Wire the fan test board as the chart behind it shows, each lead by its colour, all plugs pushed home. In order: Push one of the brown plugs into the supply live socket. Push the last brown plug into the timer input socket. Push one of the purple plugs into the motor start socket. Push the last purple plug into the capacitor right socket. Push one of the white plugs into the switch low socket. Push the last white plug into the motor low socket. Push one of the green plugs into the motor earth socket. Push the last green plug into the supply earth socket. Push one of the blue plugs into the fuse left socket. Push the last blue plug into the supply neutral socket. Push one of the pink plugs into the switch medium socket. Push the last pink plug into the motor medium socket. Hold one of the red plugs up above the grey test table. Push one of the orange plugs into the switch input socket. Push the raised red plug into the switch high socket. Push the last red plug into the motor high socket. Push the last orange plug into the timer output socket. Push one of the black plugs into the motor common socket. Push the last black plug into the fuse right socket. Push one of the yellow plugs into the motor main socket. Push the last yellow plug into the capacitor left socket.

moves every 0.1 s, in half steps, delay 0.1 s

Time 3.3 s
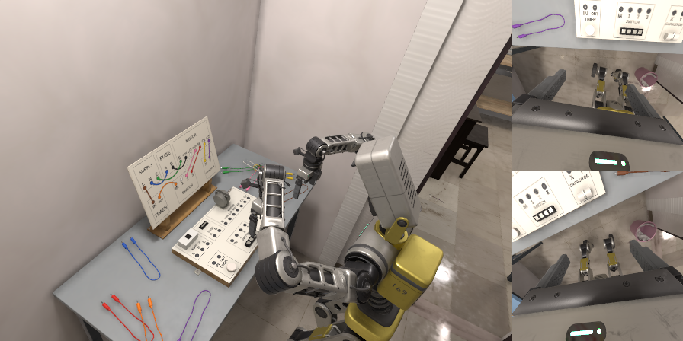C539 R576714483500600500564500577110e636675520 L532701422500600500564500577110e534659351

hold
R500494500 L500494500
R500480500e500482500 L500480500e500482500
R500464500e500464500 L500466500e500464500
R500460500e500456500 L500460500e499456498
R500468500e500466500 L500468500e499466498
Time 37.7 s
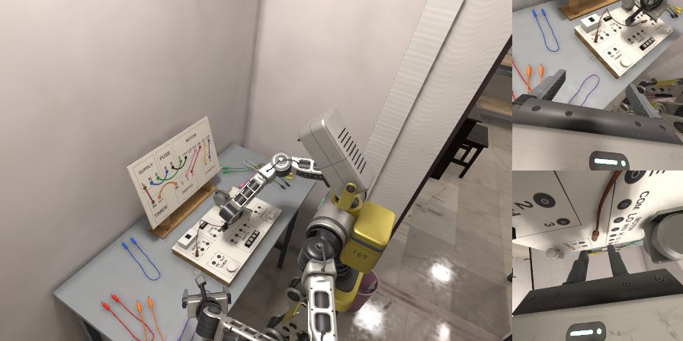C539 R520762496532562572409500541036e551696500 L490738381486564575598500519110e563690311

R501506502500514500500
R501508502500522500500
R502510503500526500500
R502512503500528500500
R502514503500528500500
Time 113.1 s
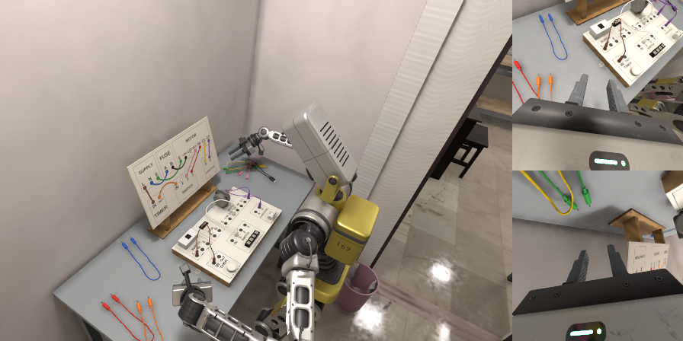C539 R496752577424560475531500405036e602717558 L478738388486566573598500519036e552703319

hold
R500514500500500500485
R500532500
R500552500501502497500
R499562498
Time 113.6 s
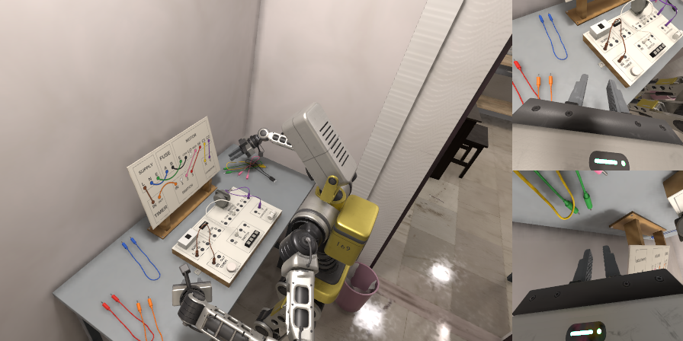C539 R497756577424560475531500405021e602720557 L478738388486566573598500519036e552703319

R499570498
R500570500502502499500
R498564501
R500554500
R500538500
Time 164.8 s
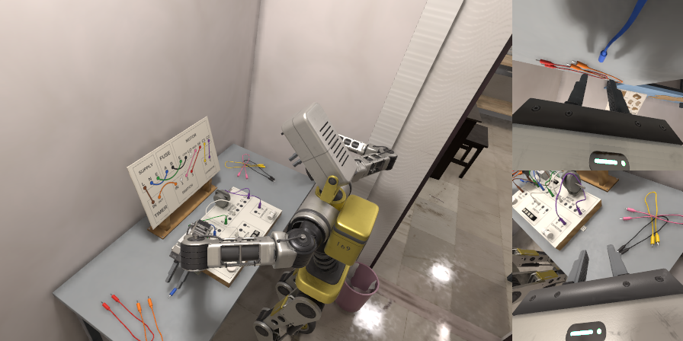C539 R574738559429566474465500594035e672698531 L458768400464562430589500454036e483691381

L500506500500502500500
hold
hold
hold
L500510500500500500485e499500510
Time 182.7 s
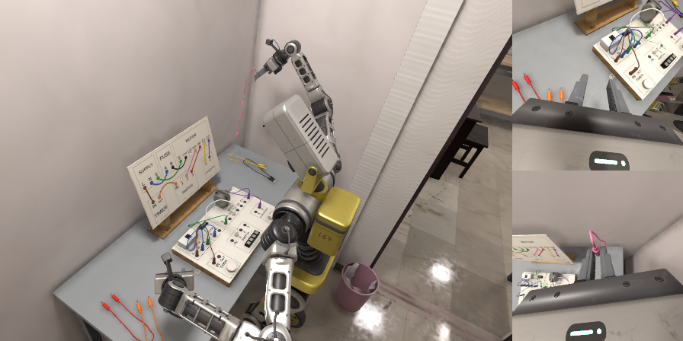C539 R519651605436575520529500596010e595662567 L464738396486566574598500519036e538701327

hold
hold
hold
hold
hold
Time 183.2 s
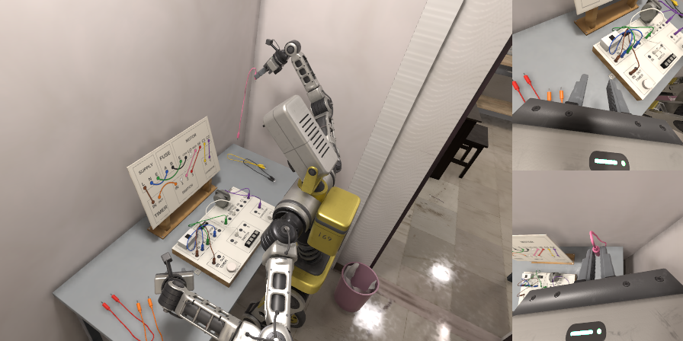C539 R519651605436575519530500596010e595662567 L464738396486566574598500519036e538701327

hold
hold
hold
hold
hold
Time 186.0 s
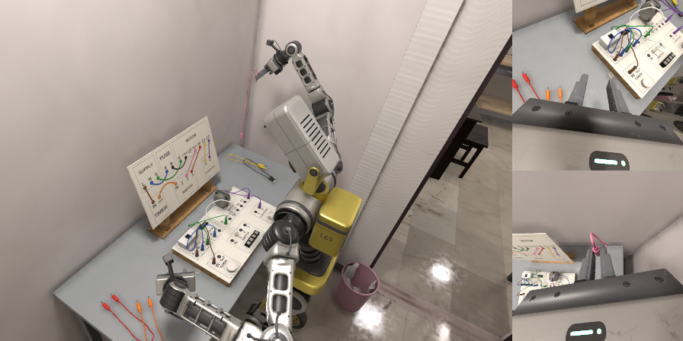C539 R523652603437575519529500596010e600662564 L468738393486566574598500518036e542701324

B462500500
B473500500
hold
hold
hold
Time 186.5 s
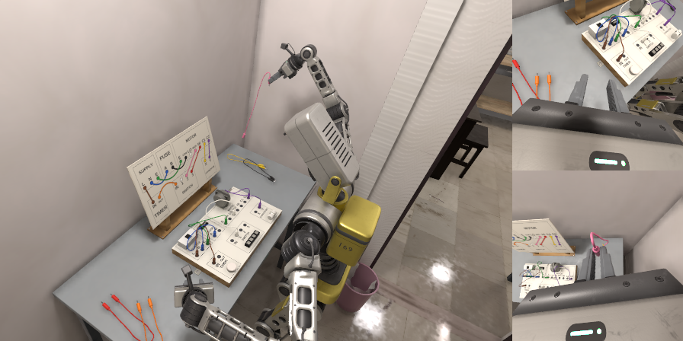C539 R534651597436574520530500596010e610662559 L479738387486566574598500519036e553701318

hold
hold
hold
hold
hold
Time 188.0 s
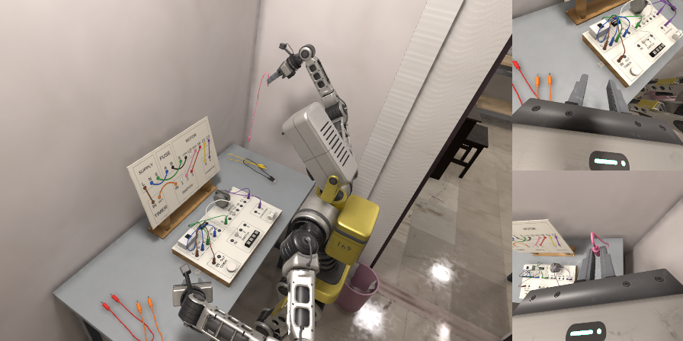C539 R533652597436575520530500596011e610663559 L478738388486566574598500519036e552701319

R508532466
R513548449
R517562433
R520570425499500503500
R519574420
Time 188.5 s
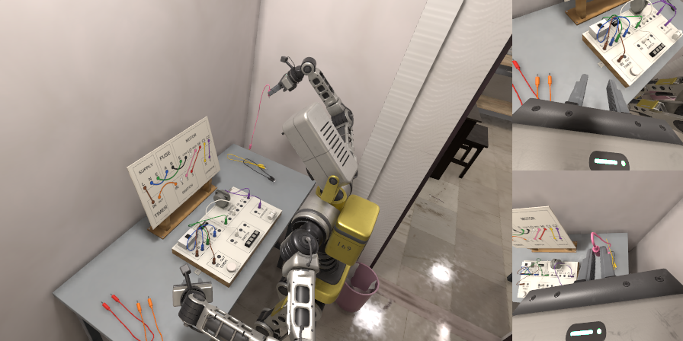C539 R537665582436574521530500595011e624674561 L478738388486566574598500519036e552701319

R519576420
R513576421500498500500
R506576425
R502576430498498501500
R497574433
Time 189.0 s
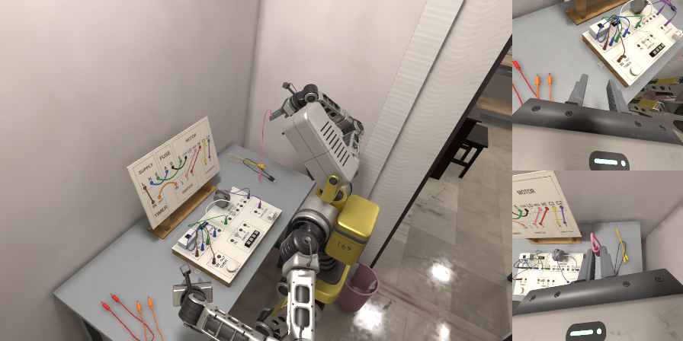C539 R540685562435573521530500595011e637683559 L478738388486566574598500519036e552701319

R486572434
R474570434501500502500
R463568434
R455564429e456492516
R447558426e433484519
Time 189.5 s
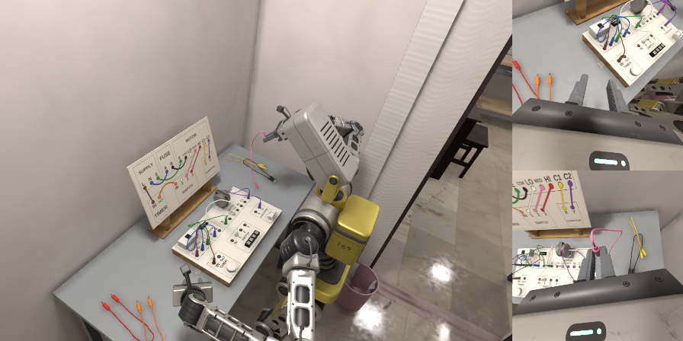C539 R532704544434572521530500595011e632684560 L478738388486566574598500519036e552701319

R445556426501500502500e416486517
R447558422e405492514
R452556419499500503500e396498506
R456556417e390502500
R459558415501500502500e382508490
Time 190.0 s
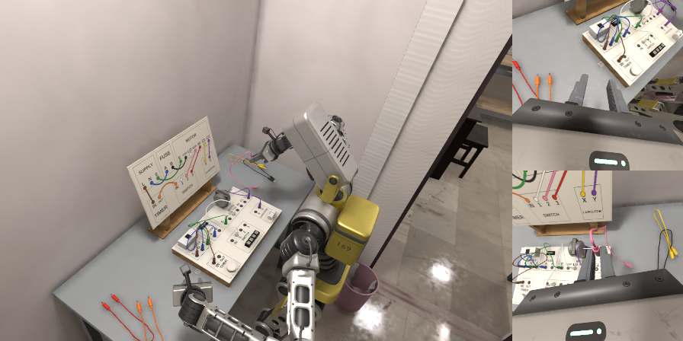C539 R518720521433571521530500595011e606682563 L478738388486566574598500519036e552701319

R467556408e381516484
R474556405e378522470
R477556405499500503500e383528460
R480558403e386534447 Le501510502
R500558394e388540435
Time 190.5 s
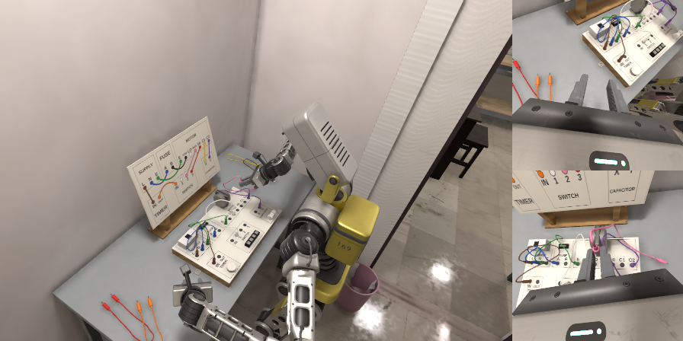C539 R511735496432570521530500595011e574688554 L478738388486566574598500519036e552702319

R519556386501500502500 Le497488499
R532564393
R532568411
R521572443
R505570472
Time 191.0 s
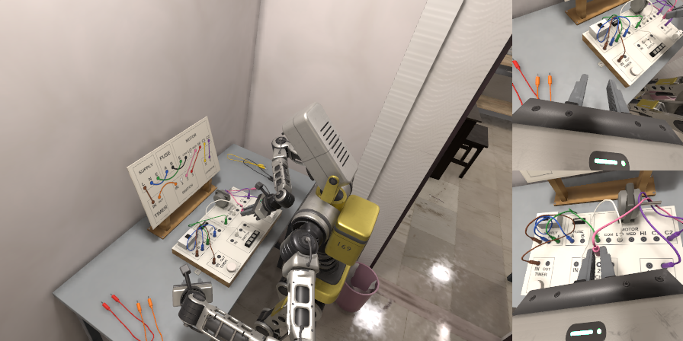C539 R518751474431569522530500595011e553703533 L478738387486566574598500519036e552700319

R498562492e499528489
R499550498
R502532499
R502518499
R500508500
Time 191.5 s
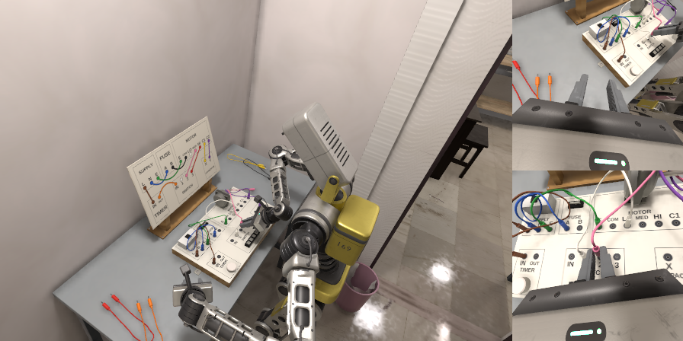C539 R517763473431570522530500595011e553709531 L478738388486566574598500519036e552700319

hold
R501502502
hold
hold
hold
R500502500501500502500
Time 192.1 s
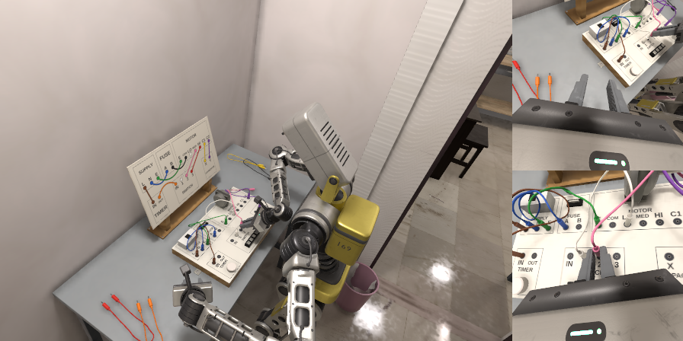C539 R517763473432570522530500595011e553709532 L478738388486566574598500519036e552700319

R501504502501500506500
R501506502501500506500
R501506502501500506500
R500508500
R500510500
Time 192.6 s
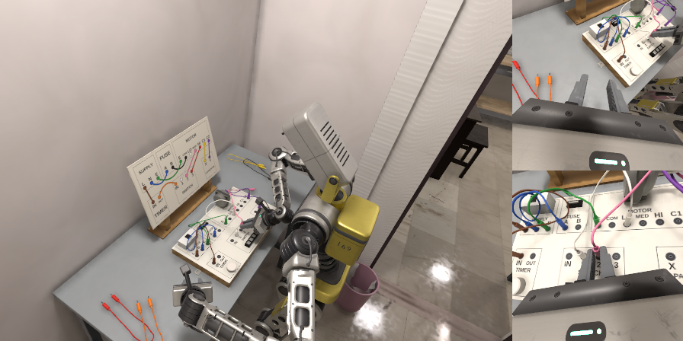C539 R518765473428566523530500595011e553711531 L478738388486566574598500519036e552700319

R500510500
R500512500
R501516502
R501520502
R501520502
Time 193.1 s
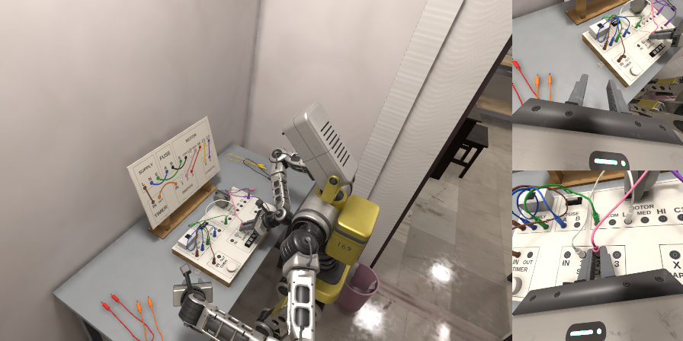C539 R518767473428565522530501595011e554713531 L478738388486566574598500519036e552700319

R501522502e499502498
R501524502
R501520502
hold
hold
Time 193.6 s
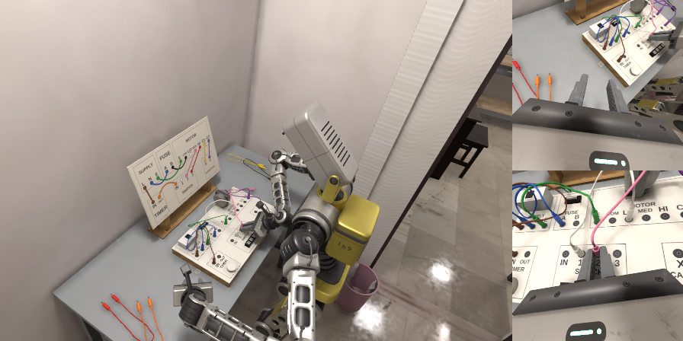C539 R518769473427564523530501595011e554713530 L479738387486566574598500519036e552700319

R501508502
R501500502499500494510
R500498500500500496507
hold
hold
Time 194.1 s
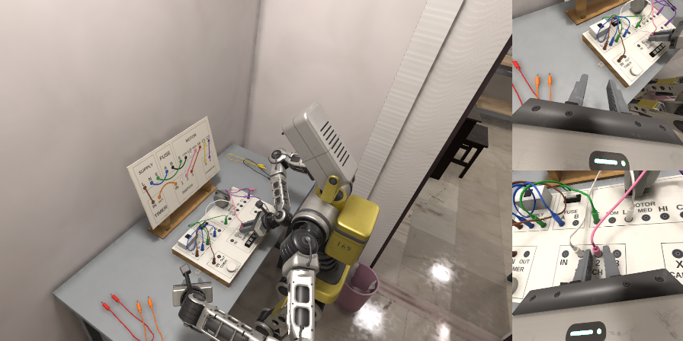C539 R518768473428566523530500595018e554713530 L478738388486566574598500519036e552700319

R500498500
R503492501
R506482499
R508466498
R509448495499498498518e493472504
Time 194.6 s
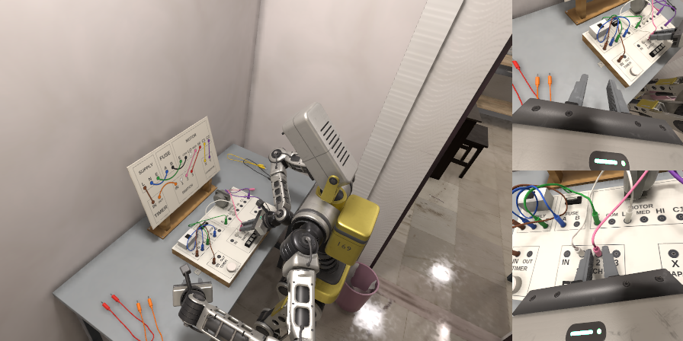C539 R519764473428566522530500595018e553712531 L478738388486566574598500519036e552700319

R510432497498494492500e495456512
R511420499498490485500e501448522
R507424512497482474500e523436549
R505434529495476466500
R507456553494472460500
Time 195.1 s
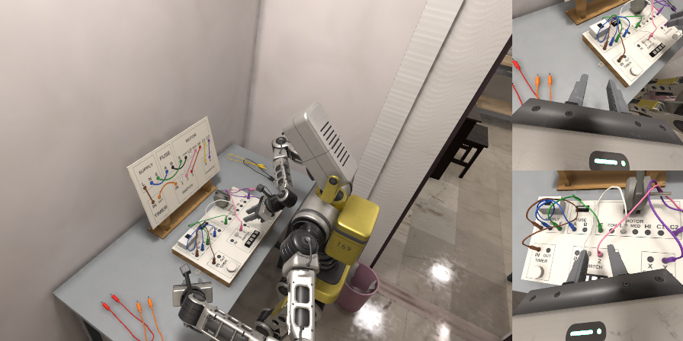C539 R521746475439578512518499598036e558697540 L478738387486566574598500518036e552700319

R510476575496468456500
R512492594498468455500
R514500602500468454500
R516506606502466455500
R517510608504466454500
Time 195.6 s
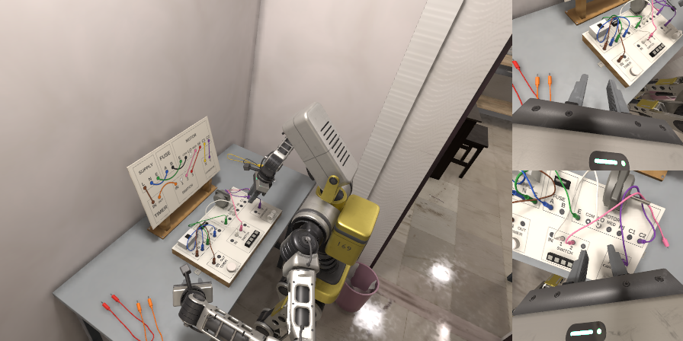C539 R524743502478597497485499599036e582688558 L478738388486566574598500519036e552700319

R516514610509466454500
R516520610512466456500
R514524611517466456500e488492495
R514526611519466457500
R511528606520468461500
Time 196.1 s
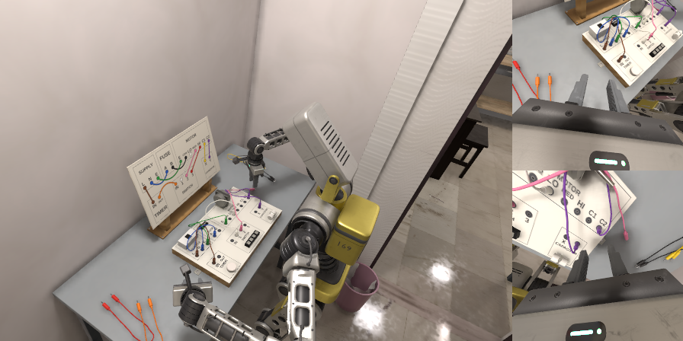C539 R528748529513599506458500591036e584686559 L478738388486566574598500519036e552700319

R510536595520470466500
R507550574518476474500
R504562553513484481500
R502568529508492489500
R501564511
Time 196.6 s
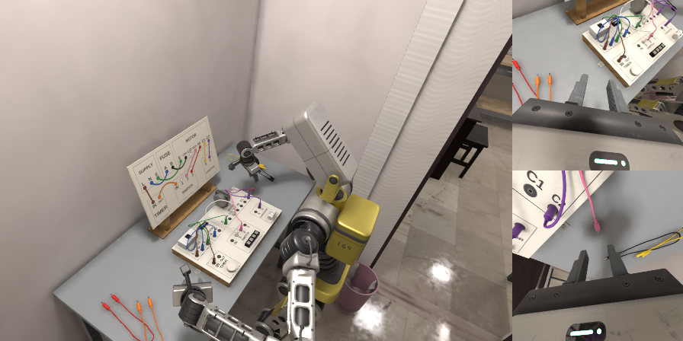C539 R530761546532592521443501582036e578691556 L478738388486566574598500519036e552700319

R500548500503498501500e490518494
R499532498e494508497
R499516498
R500506500
hold
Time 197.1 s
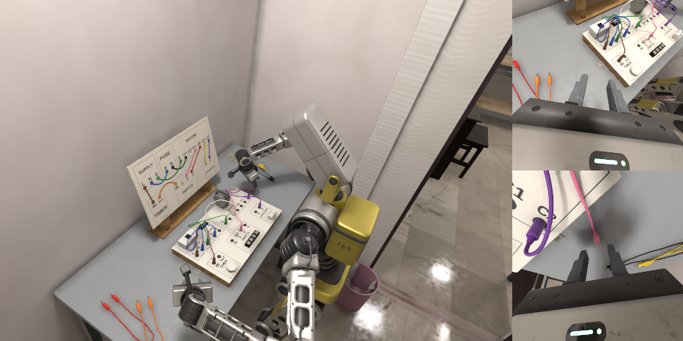C539 R530769546531592522442500582036e577694555 L478738388486566574598500519036e552700319

hold
R500512500498502501485
R498526501497504504500
R498536501496506505500
R498536501496504505500
R499530498
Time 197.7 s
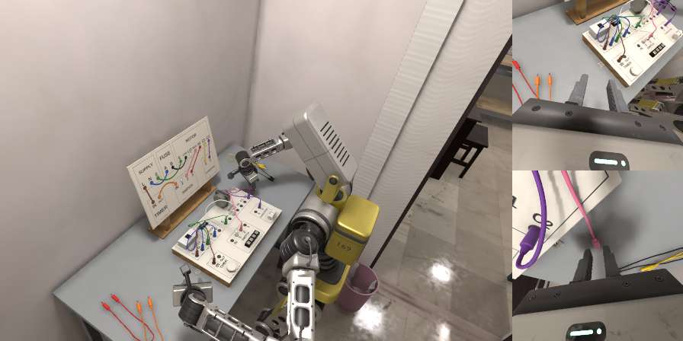C539 R529776547530594519445501584021e578698555 L478738388486566574598500519036e552700319

R500520500
R500510500
hold
hold
R499500498500500500479
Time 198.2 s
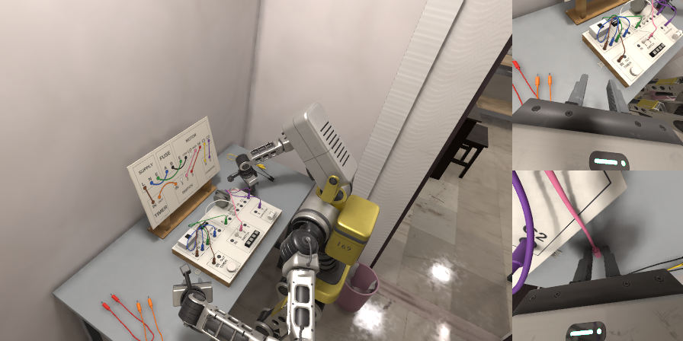C539 R529778547529594519445501584021e577699555 L478738388486566574598500519036e552700319

hold
R500500500
hold
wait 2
R500492500
R500482500
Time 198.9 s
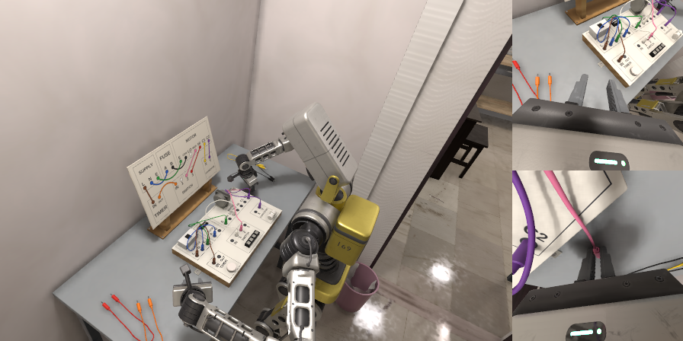C539 R529778547529594519445501584010e577699555 L478738388486566574598500519036e552700319

R500464500501502502500
R499448498499504503500
R494430497496510509500e524464514
R489416497491518517500e532460516
R485406494487526526500e548462521
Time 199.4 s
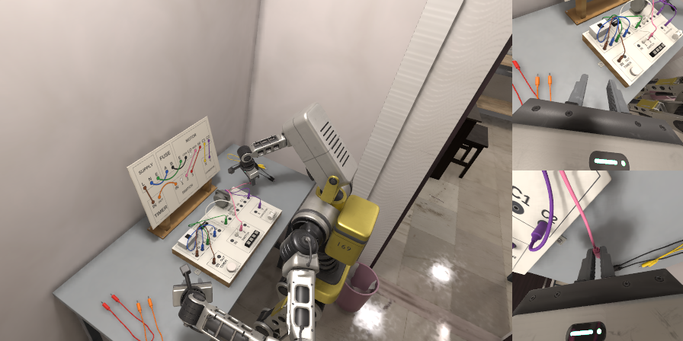C539 R528762546524596514452499587010e582692558 L478738388486566574598500518036e552700319

R482400492483534535500e560464521
R478398489484540541500e565468518 Le498506501
R476400486486542545500
R474420473490542547500
R474446457494542547500
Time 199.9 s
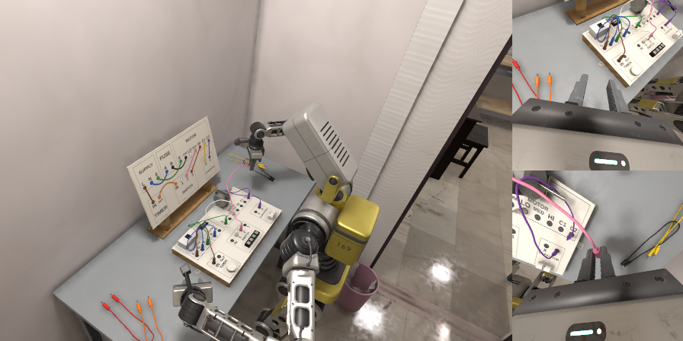C539 R522737542488599500486499599010e598684562 L478738388486566574598500518036e552701319

R474482437499542547500
R475510422501542547500
R475528411504542548500
R477532405508542546500
R479534406511542544500
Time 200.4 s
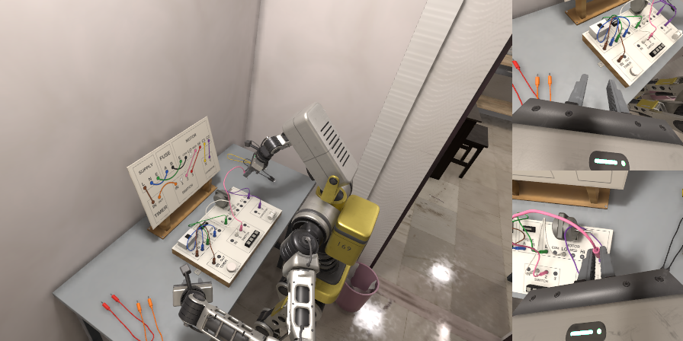C539 R516739522450585515525497597010e596689562 L478738388486566574598500519036e552701319

R480536411513540543500e383550463
R483542425513536539500e380560446
R486550442510528531500e403568442
R491560464507518521500e440560454
R496564481504510511500
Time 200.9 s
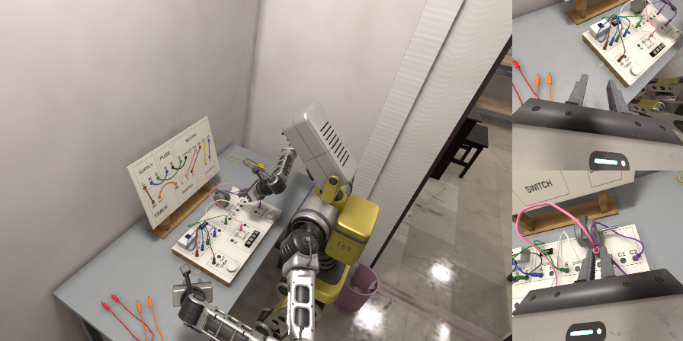C539 R512753503434564540552500586010e571704550 L478738388486566574598500519036e552700319

R499558494
R499550498
R500532500
R501520502
hold
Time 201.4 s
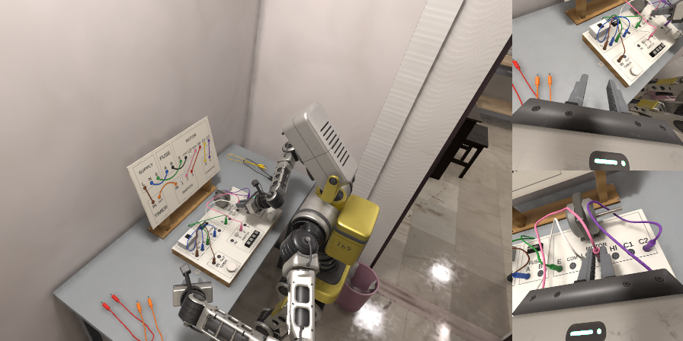C539 R512763503434563541553500585010e570711547 L478738388486566574598500519036e552700319

R500504500
hold
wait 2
R500504500
R500508500501500502500
R500512500
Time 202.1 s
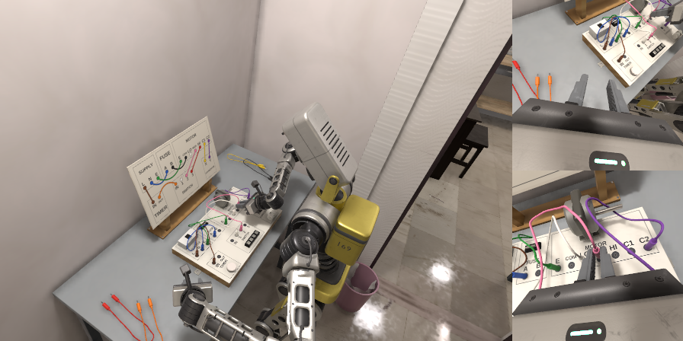C539 R512764503434563541553500585010e570712547 L478738388486566574598500519036e552700319

R500510500
R500510500
R500512500
R500514500e496500497
R500518500
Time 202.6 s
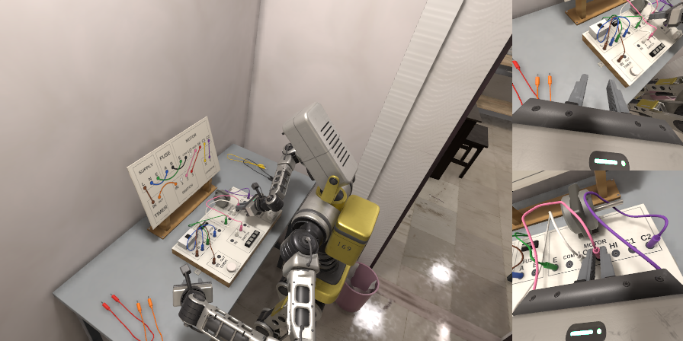C539 R512767503433562541553500585010e570713546 L479738387486566574598500519036e552700319

R500522500
R503522501
R501524502
R501524502
hold
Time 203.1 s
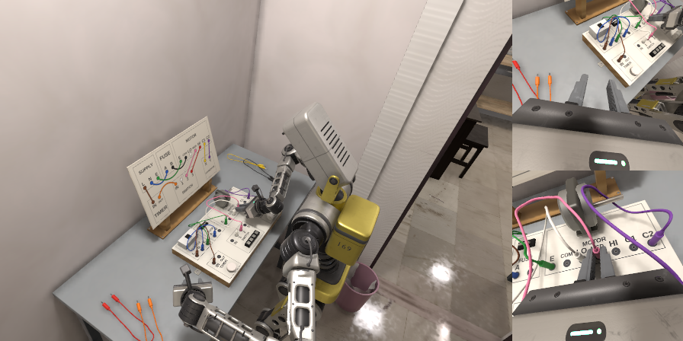C539 R512769503432561542553500585010e570715546 L479738387486566574598500519036e552700319

hold
hold
R502508499 L496502500497506499500
R502500499497500495510 L493504499493512499500
R502498499498500497508 L486506499487524498500
R502496499 L482510496483538498500
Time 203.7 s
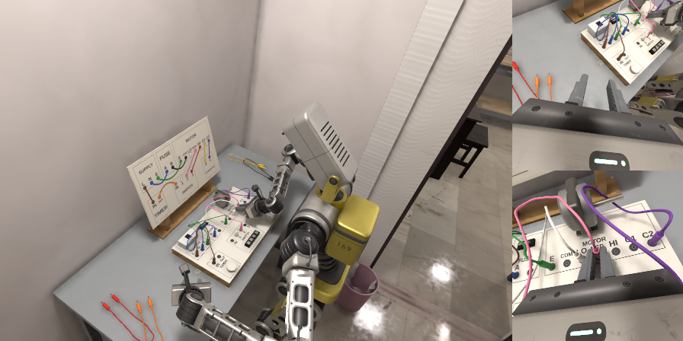C539 R512769503433562541553500585018e570715546 L477739387493570571600500509036e547699319

R500490500 L475514493477548499500
R502482499 L472516491470556501500
R507468496 L468516488470560503500
R509460495e494478506 L468514488472556504500
R507472496 L480510493481534504500
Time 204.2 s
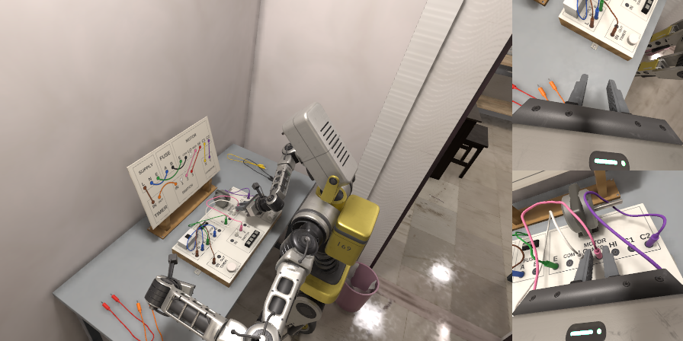C539 R513763502433562541553500585018e570712547 L470742385521583551594498465036e522691326

L492504498492512502500
R500498500
hold
Le501494497
hold
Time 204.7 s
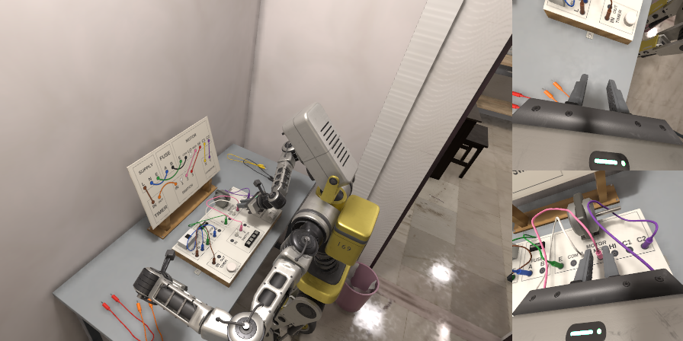C539 R514761502433562541553500585018e569711547 L468743384525586544590497456036e519690328

hold
R502502499 Le501500497
Le501500497
Le501500497
Le501500497
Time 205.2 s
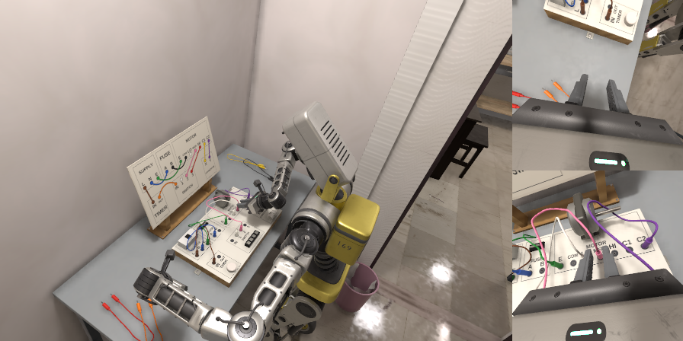C539 R514761502433562541553500585018e569710547 L469743384525586544590497456036e519690328

Le501500497
Le499500498
Le499498498
Le499498498
L500500500e499500498
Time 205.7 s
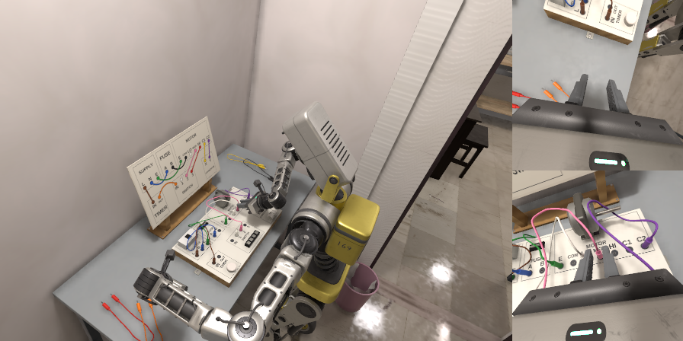C539 R514761502433562541553500585018e569710547 L469743384525586544590497456036e519689328

Le501500497
Le501500497
Le499498498
Le499500498
Le499500498
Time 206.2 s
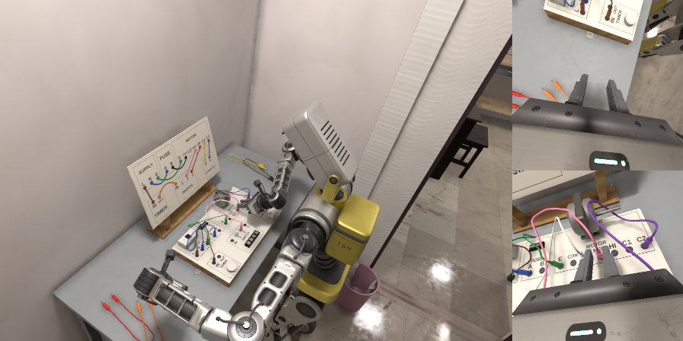C539 R514761502433562541553500585018e569710547 L469743384524586544590497456036e519689328

Le499500498
Le499498498
Le499498498
Re500500500 Le491414512
Le489396518
